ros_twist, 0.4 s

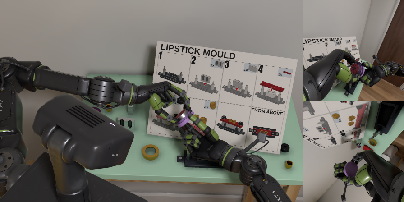R 431 -72 201, 4 82 57, 25 55 -80, 50, tips 15 14 124, 24 78 125, 6 78 125, -10 43 56, -22 42 51. L 432 -51 218, 1 -81 -59, -94 19 -27, 34, tips 15 -21 124, 24 -70 125, 6 -71 125, -10 -40 63, -21 -39 57. Base. Camera -402 -402 1152, 63 33 -70, 48 -88 2

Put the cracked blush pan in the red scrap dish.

right_twist: {linear: {x: 0.000, y: 0.000, z: 0.000}, angular: {x: 0.00, y: 0.00, z: 0.00}}
right_gripper: {position: 0.035}
right_thumb: {thumb_x: 0.000, thumb_y: 0.000, thumb_z: 0.000}
right_index: {index_x: 0.000, index_y: 0.000, index_z: 0.000}
right_middle: {middle_x: 0.000, middle_y: 0.000, middle_z: 0.000}
right_ring: {ring_x: 0.000, ring_y: 0.000, ring_z: 0.000}
right_little: {little_x: 0.000, little_y: 0.000, little_z: 0.000}
left_twist: {linear: {x: 0.001, y: 0.022, z: 0.015}, angular: {x: 0.00, y: 0.00, z: 0.00}}
left_gripper: {position: 0.018}
left_thumb: {thumb_x: 0.002, thumb_y: -0.009, thumb_z: -0.002}
left_index: {index_x: -0.001, index_y: 0.005, index_z: -0.001}
left_middle: {middle_x: 0.000, middle_y: 0.006, middle_z: -0.002}
left_ring: {ring_x: 0.000, ring_y: -0.002, ring_z: -0.009}
left_little: {little_x: 0.001, little_y: -0.003, little_z: -0.007}
cmd_vel: {linear: {x: 0.000, y: 0.000}, angular: {z: 0.000}}
